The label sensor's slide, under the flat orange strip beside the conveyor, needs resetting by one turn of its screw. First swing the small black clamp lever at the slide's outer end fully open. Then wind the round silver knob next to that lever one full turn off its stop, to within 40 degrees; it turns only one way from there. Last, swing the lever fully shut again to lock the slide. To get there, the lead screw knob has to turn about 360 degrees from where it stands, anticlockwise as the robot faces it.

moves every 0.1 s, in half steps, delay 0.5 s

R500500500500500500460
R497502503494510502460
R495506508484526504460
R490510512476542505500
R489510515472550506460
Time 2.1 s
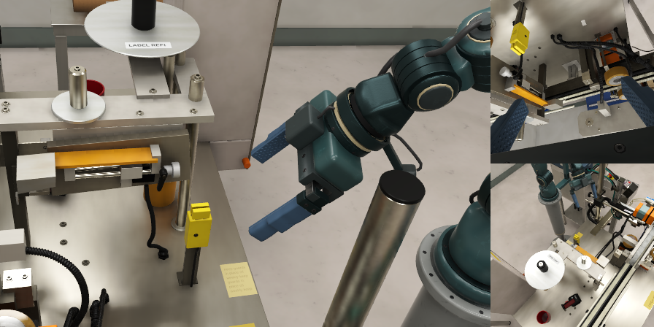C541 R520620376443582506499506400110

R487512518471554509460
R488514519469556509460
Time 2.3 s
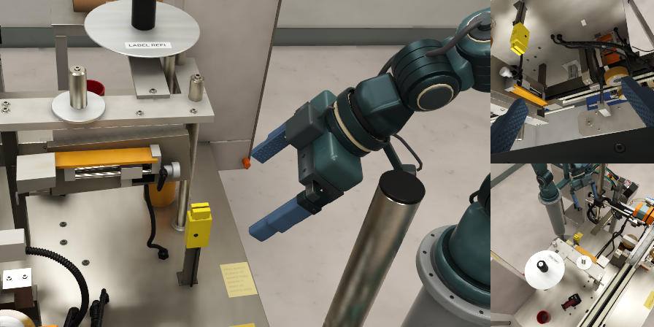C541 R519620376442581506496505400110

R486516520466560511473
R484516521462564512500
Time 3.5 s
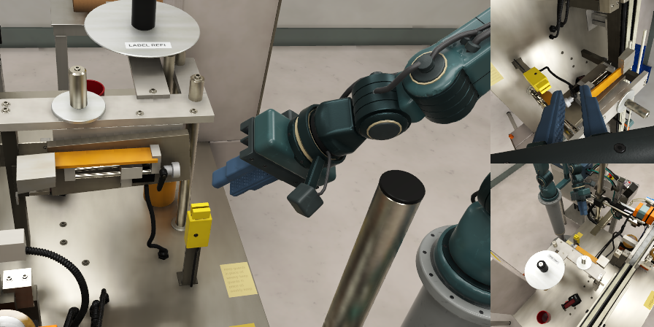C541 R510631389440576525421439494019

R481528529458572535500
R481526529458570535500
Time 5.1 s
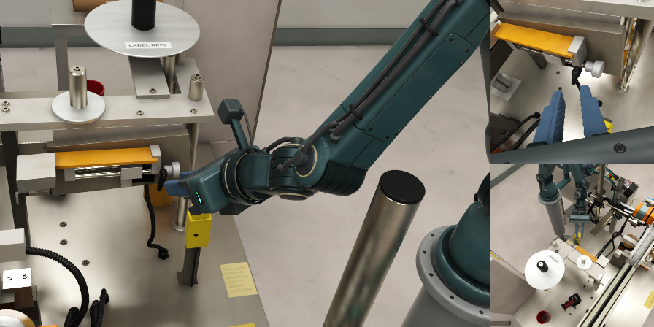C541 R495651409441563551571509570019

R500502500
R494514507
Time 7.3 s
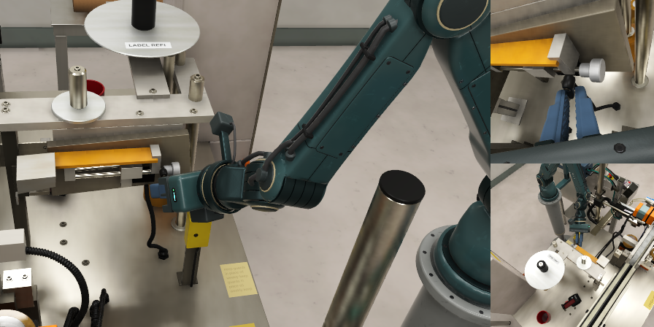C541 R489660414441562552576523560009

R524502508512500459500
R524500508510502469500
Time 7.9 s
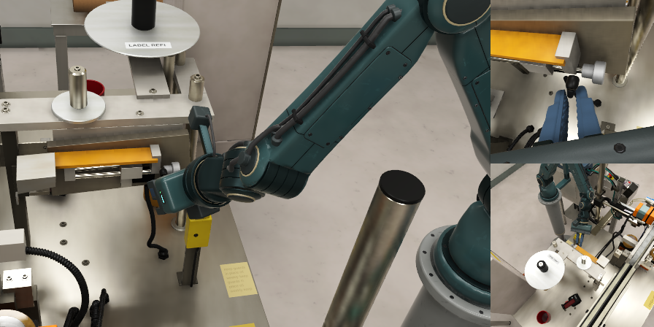C541 R491660414459572556578497562011

R515498507505502490500
R515498507
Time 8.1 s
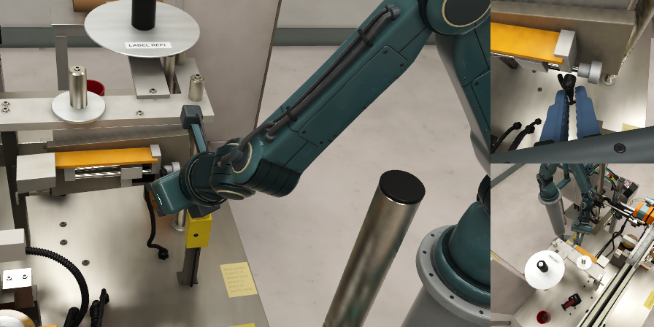C541 R492660415464574557578491562009

hold
hold
R513498506501504497510
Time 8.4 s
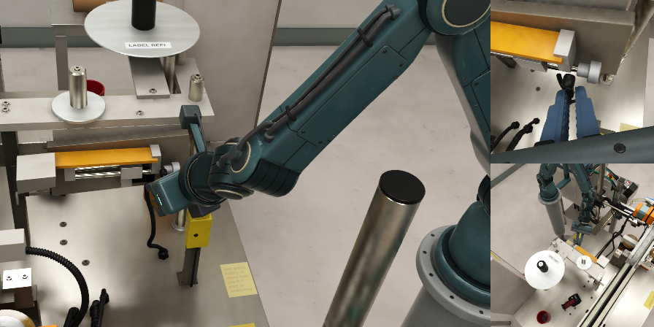C541 R492660415464574557578490562009

R513498506501504497506
hold
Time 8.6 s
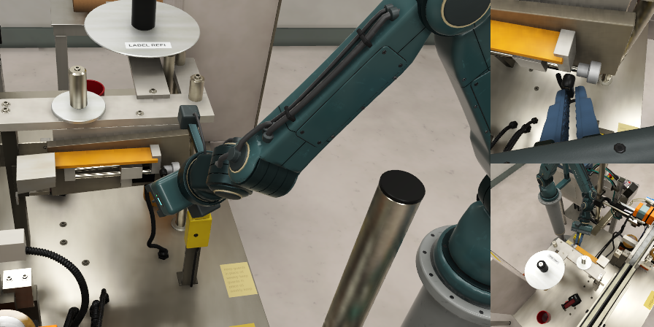C541 R492660415466574558577487562009

hold
hold
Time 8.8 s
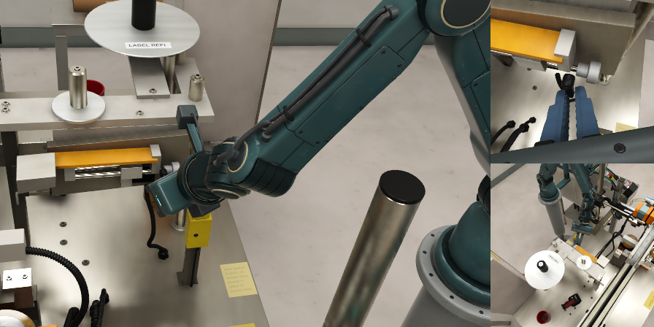C541 R492660415466574558577487562009

hold
R506498504502500499500
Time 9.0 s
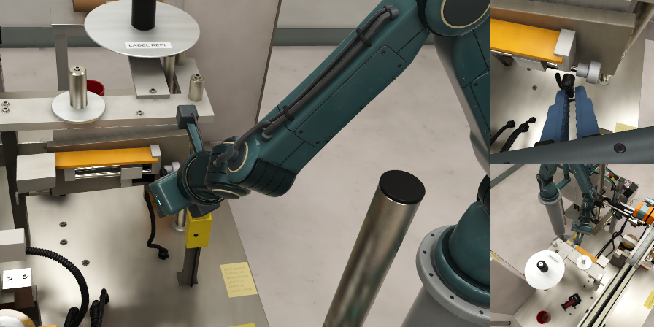C541 R492660415466574558577487562009

R505500502502494510500
R503502501501486525500
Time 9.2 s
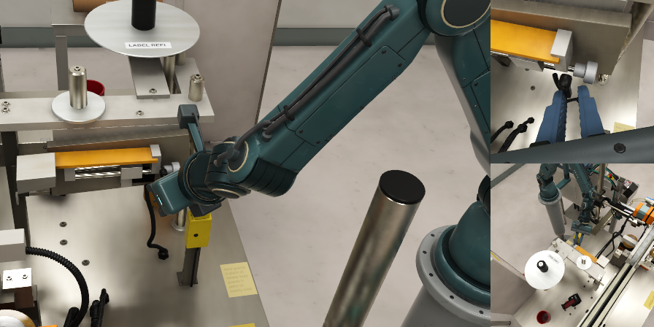C541 R494660415467574558578486561020

R500502500501482536500
R502504499501482536500
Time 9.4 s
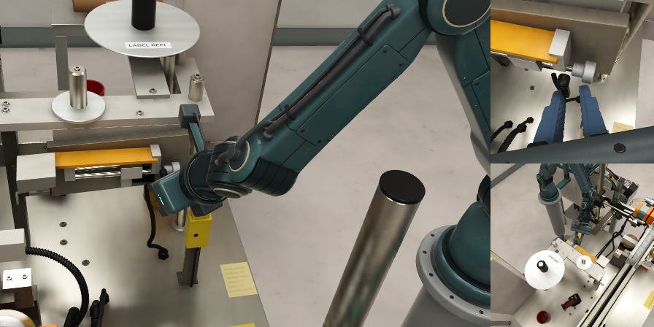C541 R493660415467574558578486561017

R504504500490500536500
R510506503476522533500
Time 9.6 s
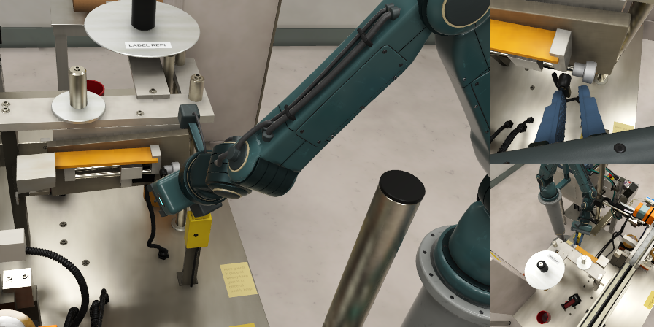C541 R493660415466574558577486562016

R514504508471528526500
R518502513478524517500
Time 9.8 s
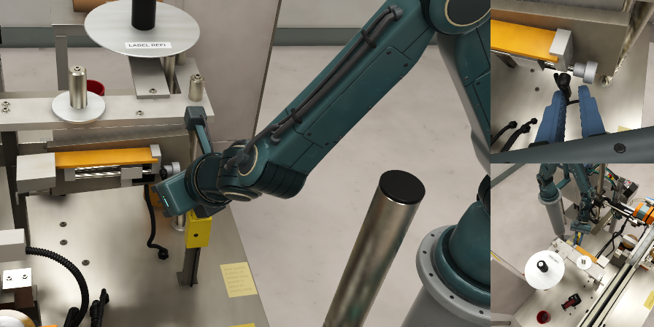C541 R493660415455570556574495567016

R521498516486518509500
R519494516490516508500
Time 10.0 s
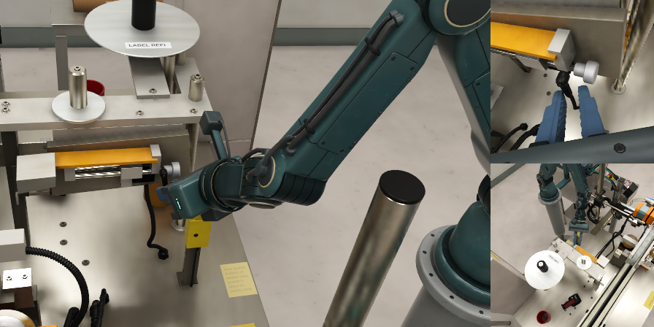C541 R493661415443563553570504571016

R513492517
R511492517
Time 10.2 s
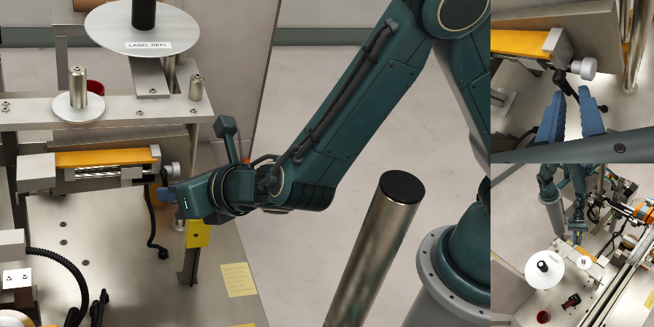C541 R493661414440561551575520563017

R513486512505502496500
R519482506512496491500
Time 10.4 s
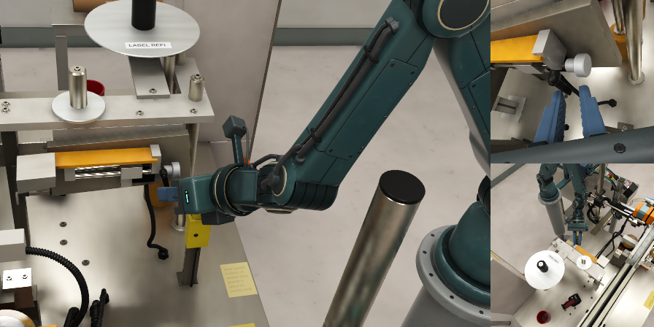C541 R494661414440562550577528557017

R525474497517490489500
R529470491519488488500
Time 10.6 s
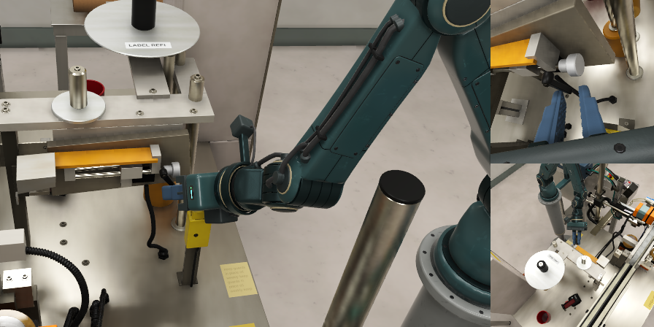C541 R495660415440562550578533553017

R520478490512492493500
R506492493505496496500
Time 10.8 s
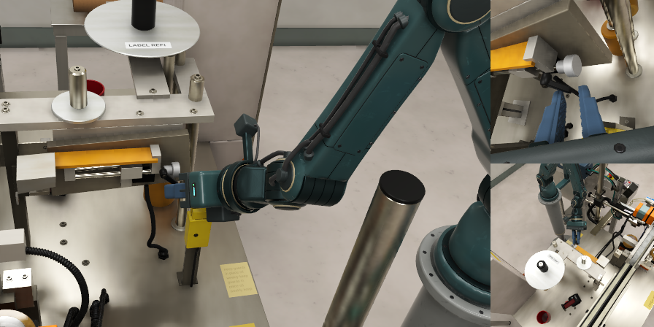C541 R496660415440562550578533553017

R500498500
hold
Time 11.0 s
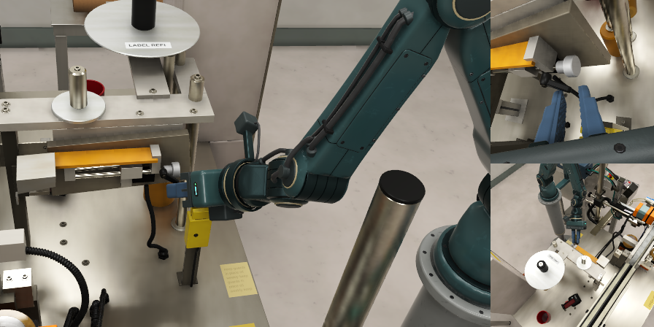C541 R497659414441563550577527557017

hold
R504498505477508502514
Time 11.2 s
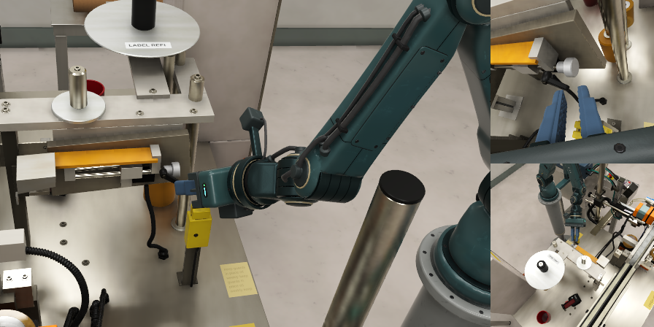C541 R500656414441562552576521562015

R508494510453514505500
R509488518437518509500
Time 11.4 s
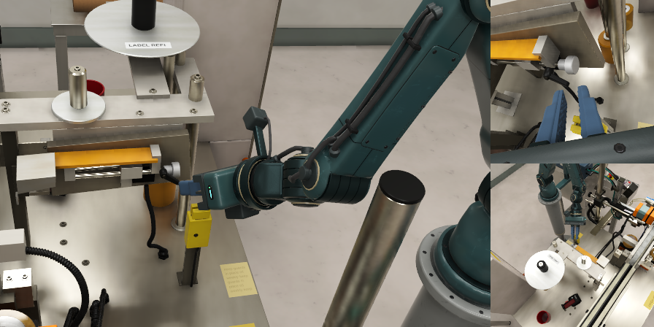C541 R500655413441562552575519563015

R507486523431518511500
R502486527432516513500
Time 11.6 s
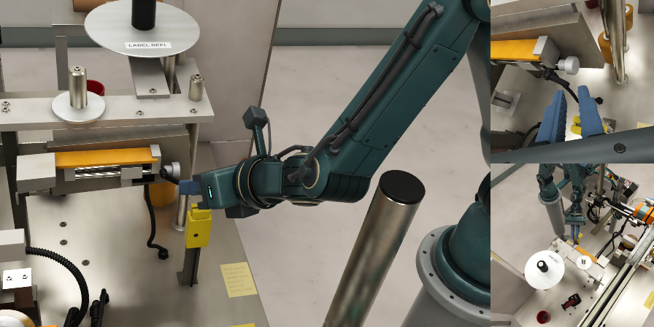C541 R500655413441562552575519563015

R496488529437514513500
R492492529440512512500
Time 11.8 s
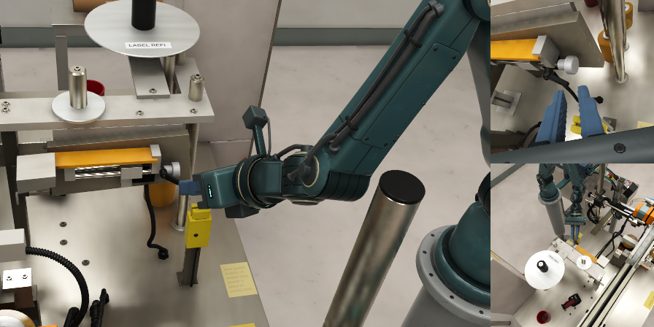C541 R501655414442566548577526558015

R486496526443508513500
R488498519457506512500
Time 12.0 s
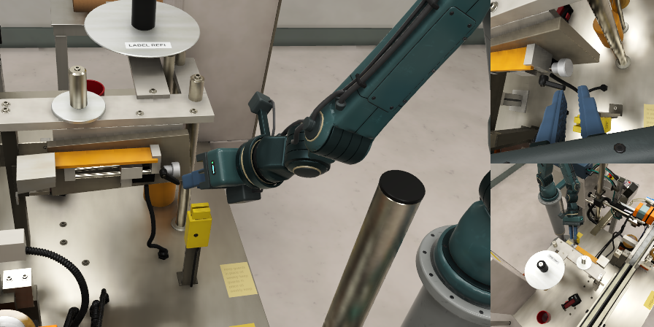C541 R502654416443574535580540545015

R495498508479502506500
hold
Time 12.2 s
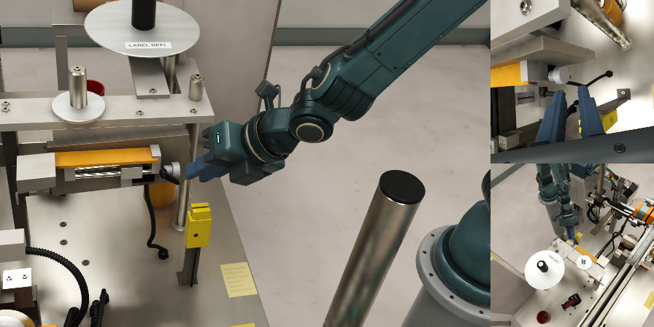C541 R502652419440578520579553529015

hold
hold
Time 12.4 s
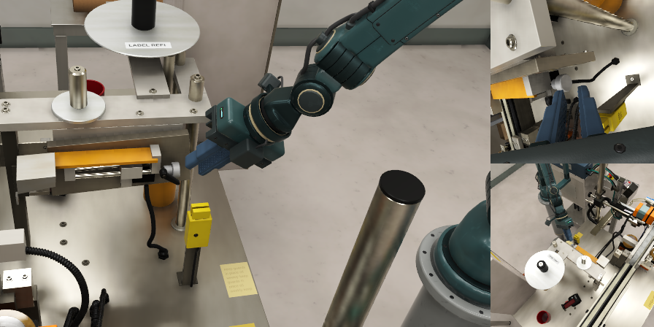C541 R501652422438578507578561514029

hold
R491512499
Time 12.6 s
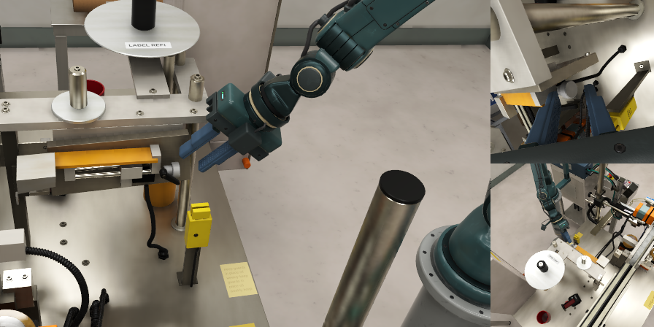C541 R500651424435576498576565504029

R482522498
R484528497
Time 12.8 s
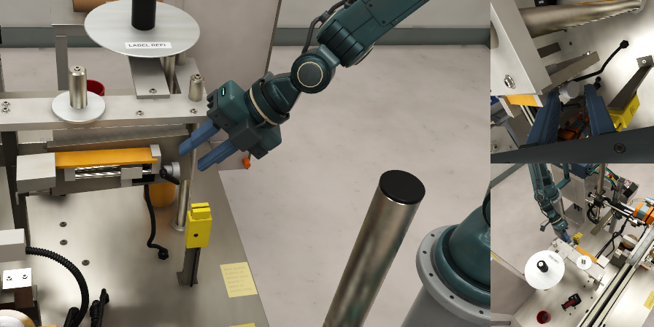C541 R500651424435576497576565504029

R495524498
R500514496
R503510492500500500500
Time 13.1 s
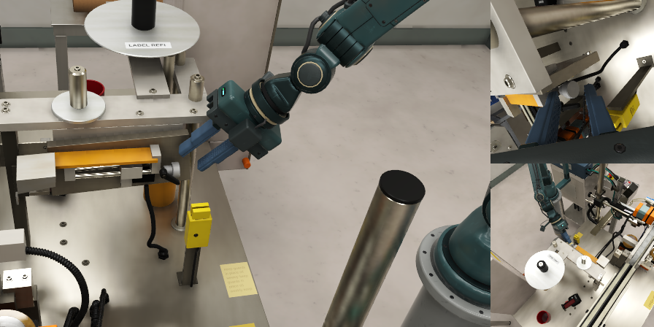C541 R500651424435576497576565504029

R505510485
R506508483
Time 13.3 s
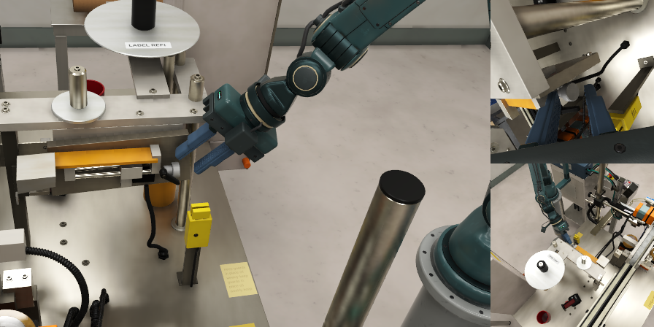C541 R498654423435576497576565504029

R507500485499498496500
R504490494
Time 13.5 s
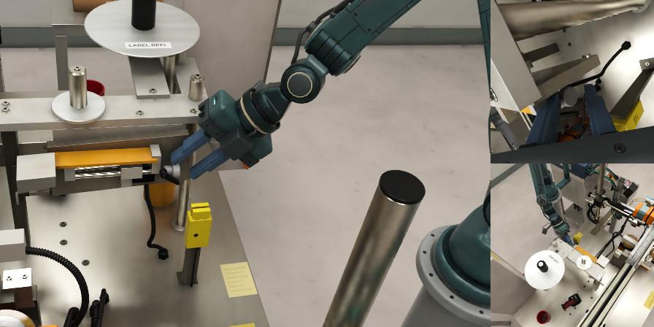C541 R497655423434575497575566504030

R499490509
R494496519
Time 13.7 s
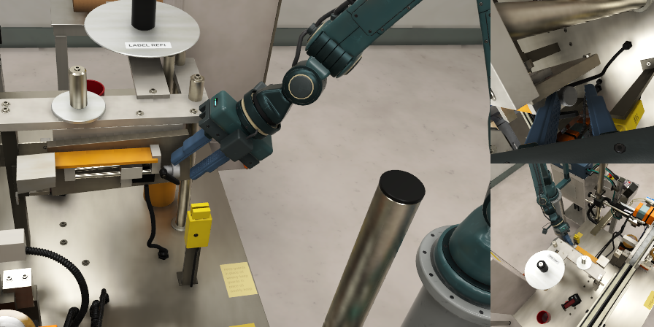C541 R497656423433574497574567504030

R496510517
R498516507
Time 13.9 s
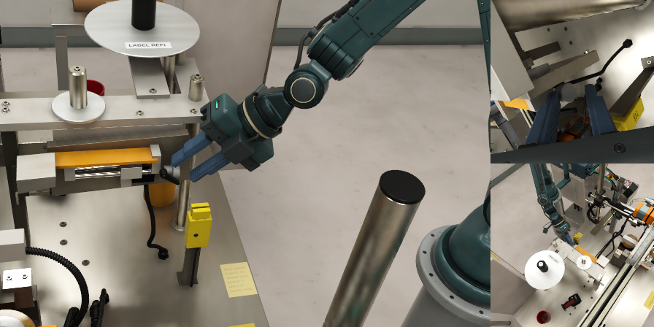C541 R498656421433574497574567504030

R501514497
R501510491
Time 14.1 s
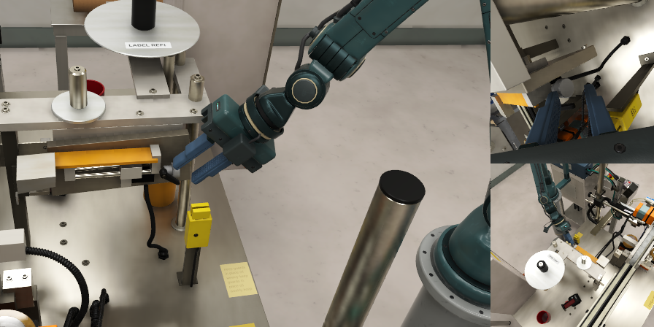C541 R498654421434575497575566504029

R504510483
R506508481
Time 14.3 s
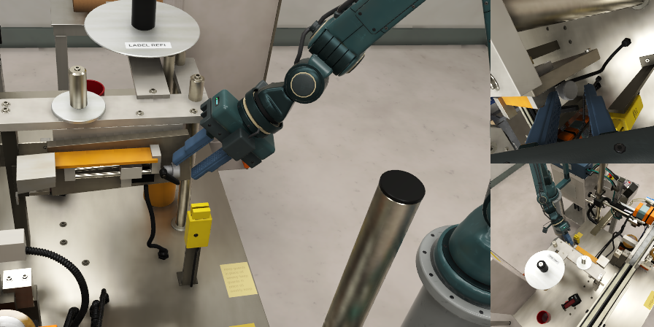C541 R498655423434575496575566504029

R505500485
R503492492
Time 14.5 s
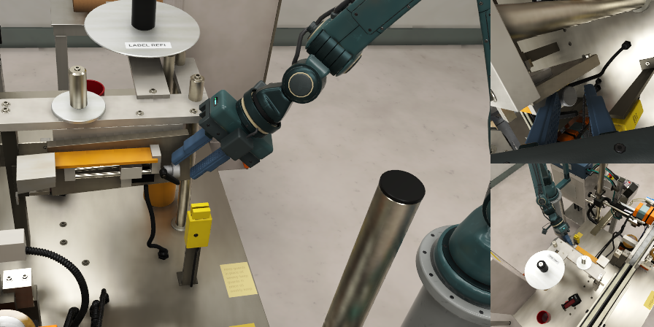C541 R497656424434575497575566504030

R498490507
R493496520
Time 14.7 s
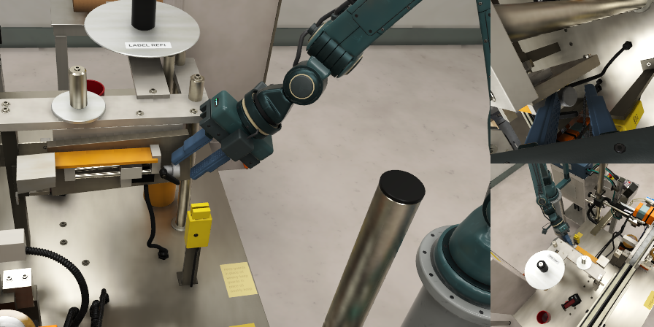C541 R498656423433574497574567504030

R494508517
R498516507
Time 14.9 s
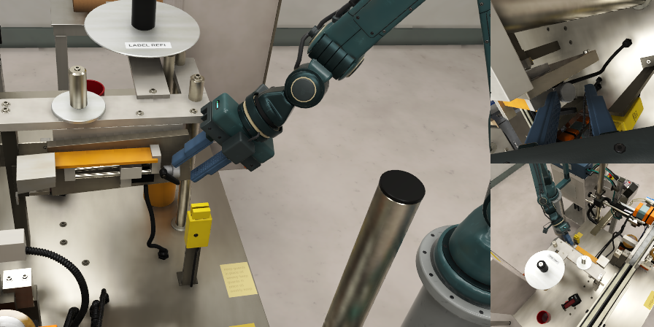C541 R498656421433574497574567504030

R501514497
R505510490
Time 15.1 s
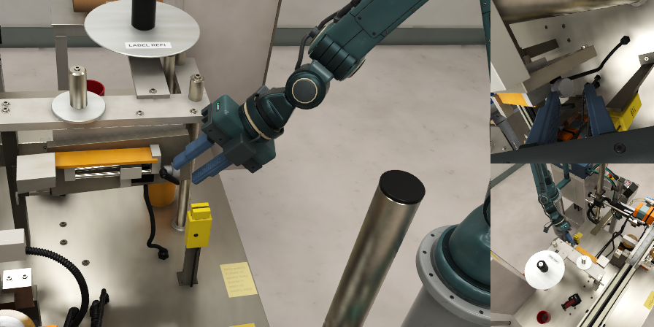C541 R498655421434575497575566504029

R507510485
R507508480
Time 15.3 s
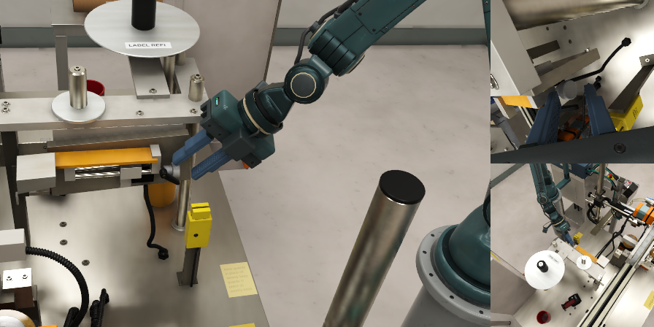C541 R497655423434575496575566504029

R506500487
R503492492
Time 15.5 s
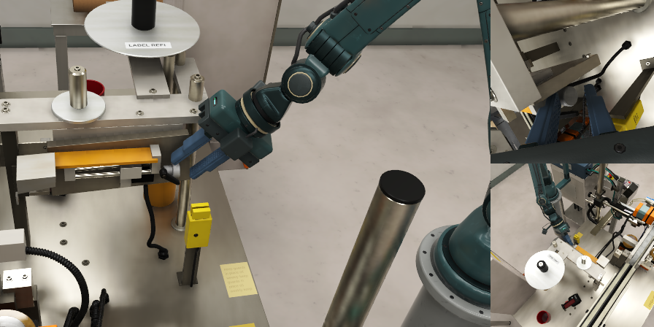C541 R497656423434575496575566504030

R499490509
R494494519
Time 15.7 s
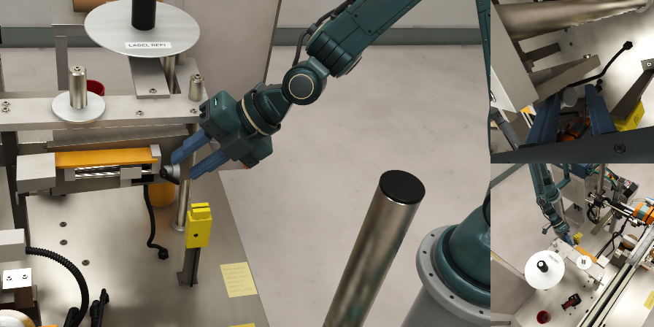C541 R497656423433574497574567504030

R496508517
R498518505
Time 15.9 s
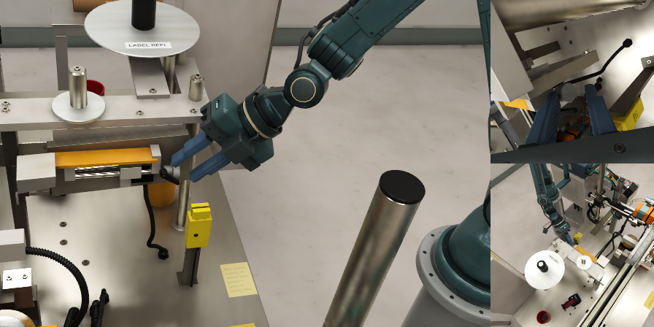C541 R498656421433574497574567504030

R501514497
R503510490
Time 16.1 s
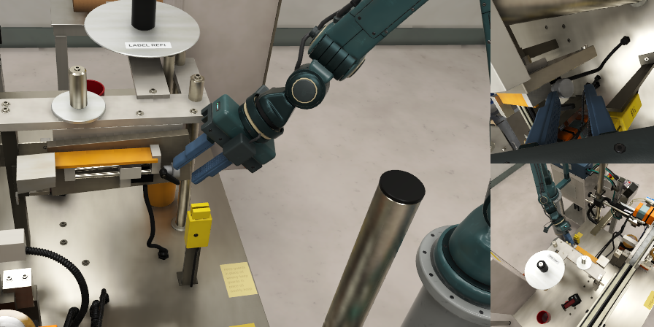C541 R498655421434575497575566504029

R504510483
R507508480
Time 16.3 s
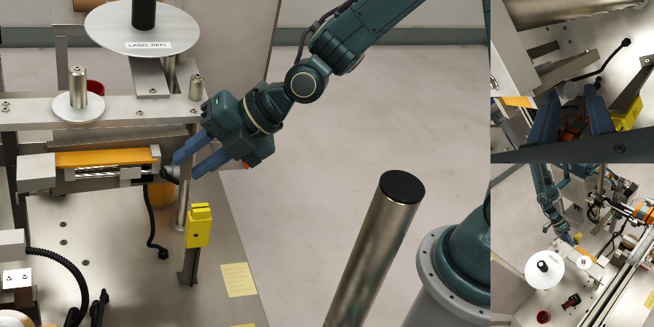C541 R498654423434575496575566504029

R505500485
R503492492
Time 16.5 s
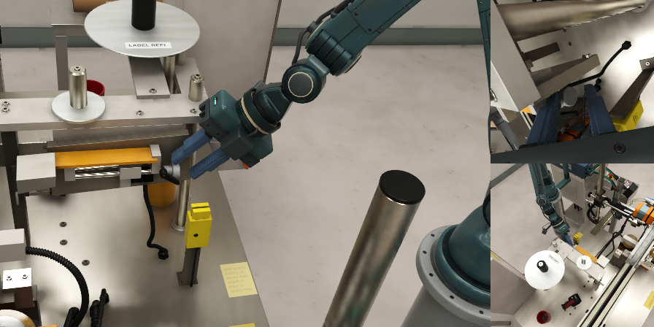C541 R497656424434575497575566504030

R499490509
R495494521
